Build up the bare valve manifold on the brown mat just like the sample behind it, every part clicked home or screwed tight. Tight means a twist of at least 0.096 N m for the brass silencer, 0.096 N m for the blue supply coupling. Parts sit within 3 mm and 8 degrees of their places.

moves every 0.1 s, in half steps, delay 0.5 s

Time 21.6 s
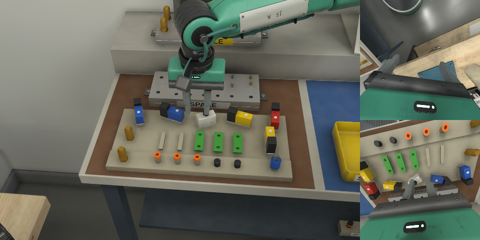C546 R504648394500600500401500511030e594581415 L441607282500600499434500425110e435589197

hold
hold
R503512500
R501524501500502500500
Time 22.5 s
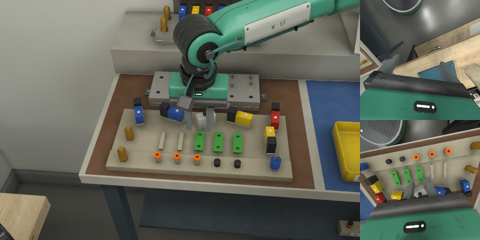C546 R504648385500600500401500510030e592582414 L441607282500600500434500425110e435588197

R501508499
hold
hold
R503498500500500500470
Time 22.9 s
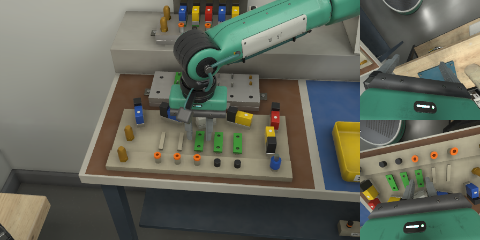C546 R504656385501600500401501511030e591585414 L440607282500600499434500425110e435588197

hold
hold
hold
hold
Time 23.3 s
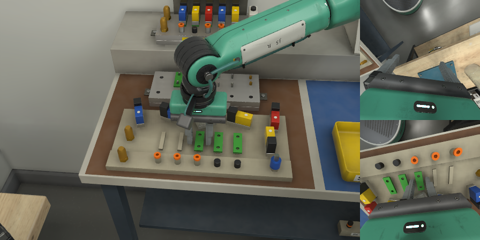C546 R504659385501600500401501511030e591587413 L441607282500600499434500425110e435588197

R501488499
R501478499
R503462500
R503452503
R504456511
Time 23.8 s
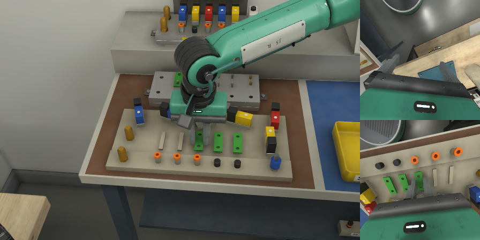C546 R504659385501600500401501511018e591587413 L441607282500600499434500425110e435588197

R506466527
R507482552
R510494576
R514498593
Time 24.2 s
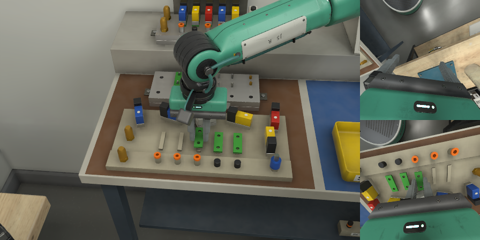C546 R504655385501600500401501511018e591585414 L440607282500600499434500425110e435588197

R515498601
R514498605
R515500604
R514500595
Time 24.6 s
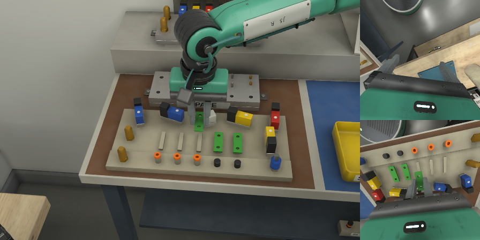C546 R505648391501600500401501511018e594581415 L440607282500600500434500425110e435588197

R511502584
R508508560
R507512538
R504508517
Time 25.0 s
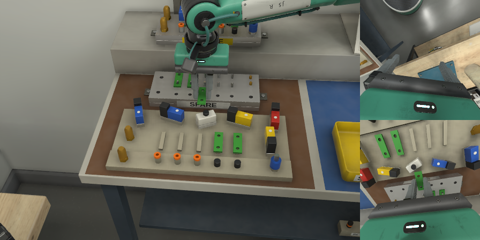C546 R507648412501600499401501511018e599581416 L441607282500600500434500425110e435588197

hold
hold
hold
hold
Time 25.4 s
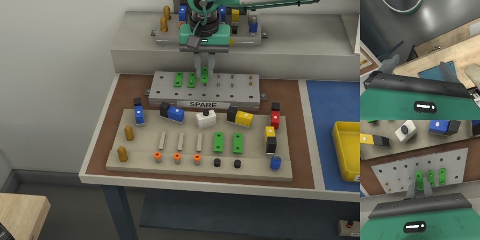C546 R509649430501600499401501511018e600581416 L441607282500600499434500425110e435588197

hold
R503504497
R501508496
R501512496
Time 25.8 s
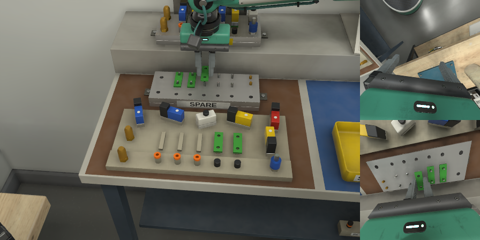C546 R510650432501600500401501511018e600582416 L441607282500600499434500425110e435588197

R501512499e493498499
R503512500e493500499
R501508499
R503510497
R501510499
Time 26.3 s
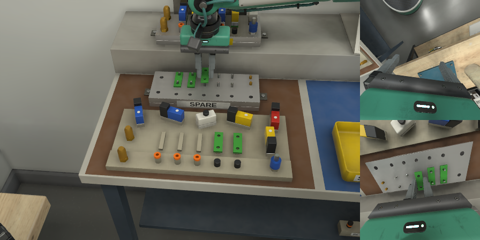C546 R509652432501600500401501511018e600582416 L441607282500600499434500425110e435588197

R501506499
hold
hold
R503500500500500500515
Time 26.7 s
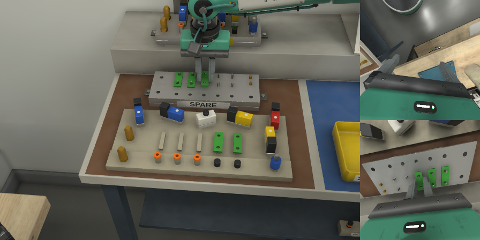C546 R509654432501600500401501511018e600583416 L441607282500600499434500425110e435589197

R503500500500500500505
hold
hold
R501492499
R501476499
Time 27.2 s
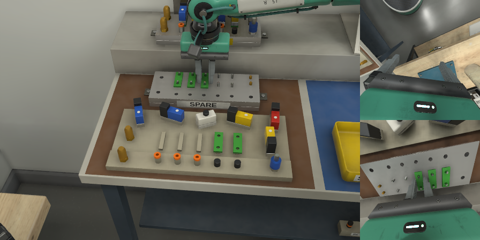C546 R510656432501600500401501511018e600583416 L441607282500600499434500425110e435589197

R502462491499500501507
R504458480
R507470458500500500500
R509484433
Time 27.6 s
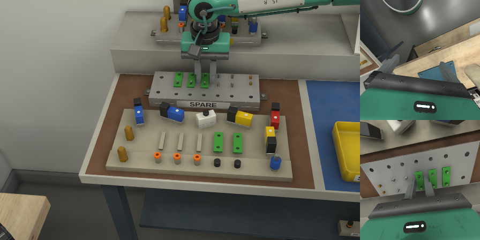C546 R510656432501600500401501511023e600583416 L441607282500600499434500425110e435589197

R510494410
R512498399
R512500393
R512500393
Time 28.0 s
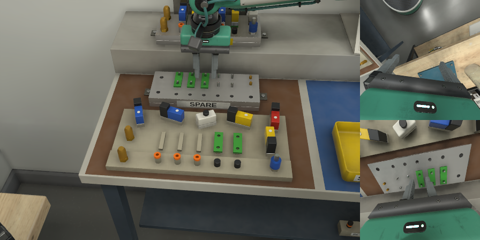C546 R510649430500600499401500511030e601581416 L441607282500600499434500425110e435589197

R512500396
R512498401
R511498421e479498497
R508500448499498499500
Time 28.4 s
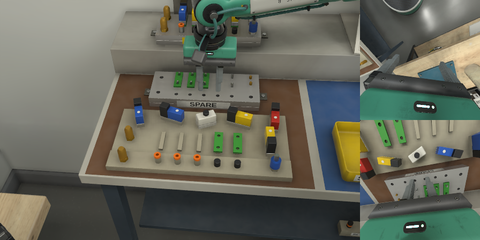C546 R512647413501600500401501511030e604580416 L441607282500600499434500425110e435589197

R504498471
hold
R503498497
hold
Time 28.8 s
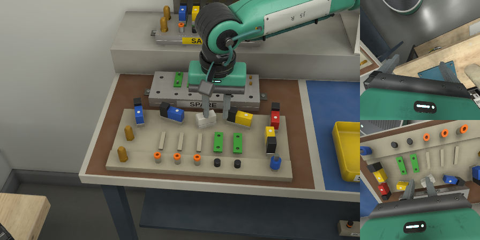C546 R514647391500600500401500511030e603582416 L441607282500600499434500425110e435589197

hold
R501512501
R501524501501502501500
R501534501
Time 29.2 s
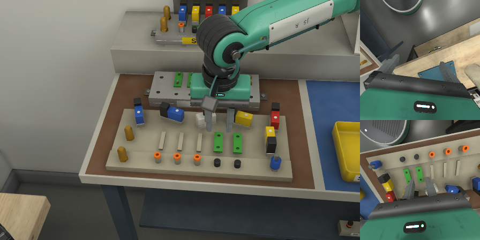C546 R514647383501600500401501510030e601581416 L440607282500600499434500425110e435589197

R503538500
R503536500
R501528499
R501516499
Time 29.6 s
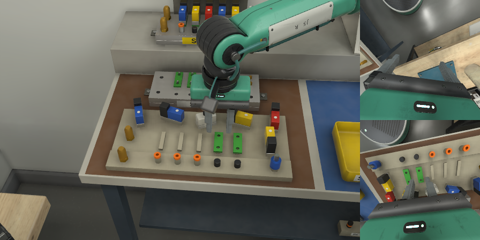C546 R514649384501600500401501511030e601581416 L441607282500600500434500425110e435589197

R501508499
hold
hold
R503498500500500500470
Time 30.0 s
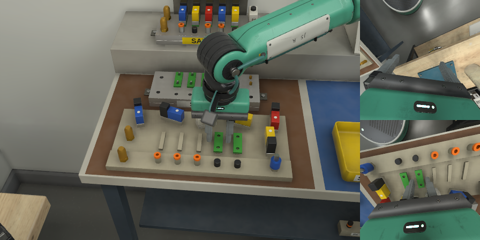C546 R515657384501600500401501511030e600585415 L441607282500600499434500425110e435589197

hold
hold
hold
R501496499
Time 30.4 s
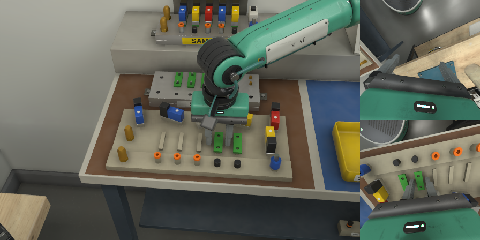C546 R514659384500600500401500511030e600586415 L441607282500600499434500425110e435589197

R501482499
R501464499
R503444500
R503434503
R504450511
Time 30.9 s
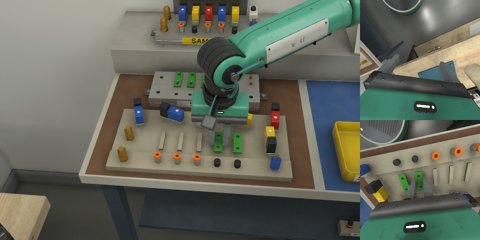C546 R515659384501600500401501511018e600586415 L441607282500600499434500425110e435589197

R503474527
R507492552
R508498576
R509498593
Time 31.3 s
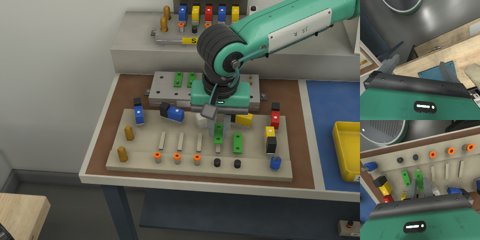C546 R514650384500600500401500511018e601584416 L441607282500600499434500425110e435589197

R511498603e517492502
R509498604e517490502
R509498604
R509504596
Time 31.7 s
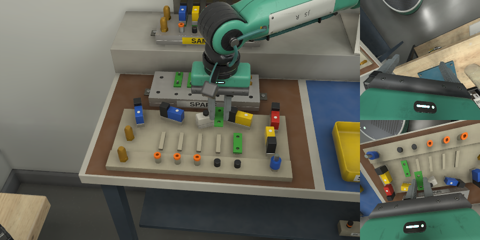C546 R515645392501600500401501511018e604580416 L440607282500600500434500425110e435589197

R508508585
R507518562
R504522538
R502516515
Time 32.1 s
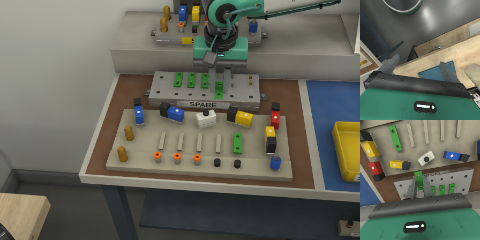C546 R517645414501600500401501511018e609579417 L441607282500600499434500425110e435589197

hold
hold
R501498499
hold
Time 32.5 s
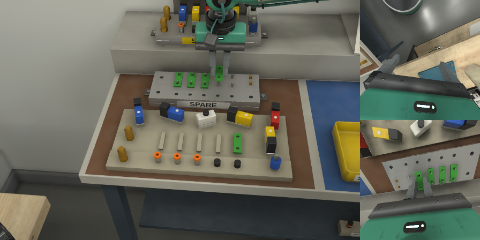C546 R518649430501600499401501511018e609580417 L441607282500600499434500425110e435589197

R501504499
R501510496
R501512496
R501512499
R501510499
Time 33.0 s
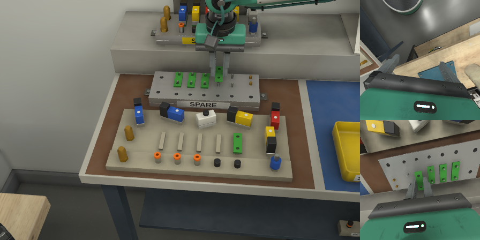C546 R518650431501600500401501511018e609581417 L441607282500600499434500425110e435589197

R501510499
R501510499
R501510499
R501506499
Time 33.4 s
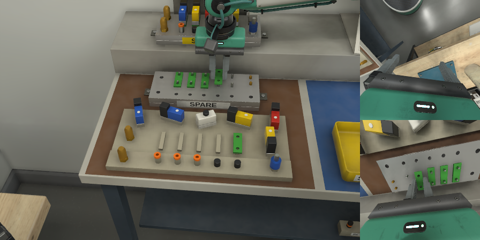C546 R518652431501600500401501511018e609582417 L441607282500600499434500425110e435589197

hold
hold
R503500500500500500514
R503500500500500500505
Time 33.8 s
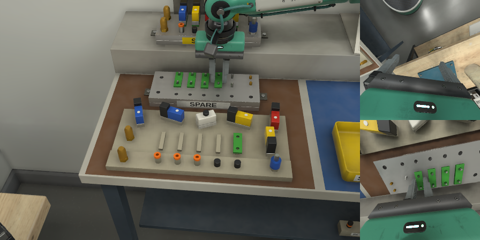C546 R518655431501600500401501511018e608583416 L441607282500600499434500425110e435589197

hold
hold
R501490499
R501474499
R502462491500500500507
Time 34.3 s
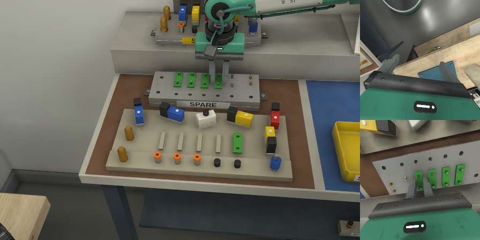C546 R518655431501600500401501511026e608583416 L441607282500600499434500425110e435589197

R504460480
R507470458
R511484433
R514496411
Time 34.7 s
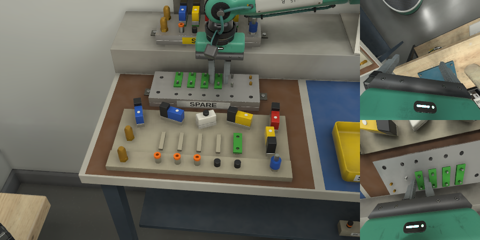C546 R518655431501600500401501511023e608583416 L441607282500600499434500425110e435589197

R516500397500498500500e510496501
R516500391
R517498390
R516498394
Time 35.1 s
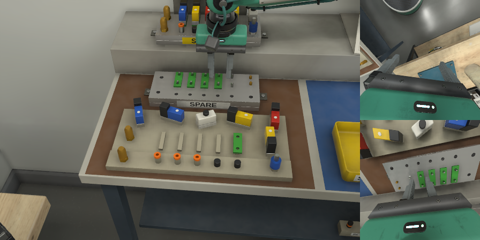C546 R519648427501600500401501511030e610580417 L441607282500600499434500425110e435589197

R515498404
R512500423
R509500444
R505500470
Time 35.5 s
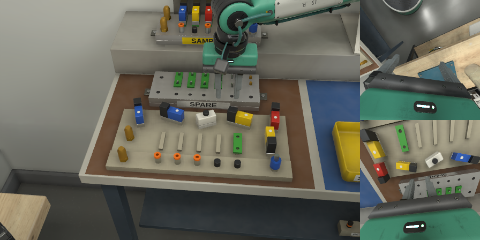C546 R521648406501600501401501510030e613580417 L441607282500600499434500425110e435589197

R505498488
hold
hold
hold
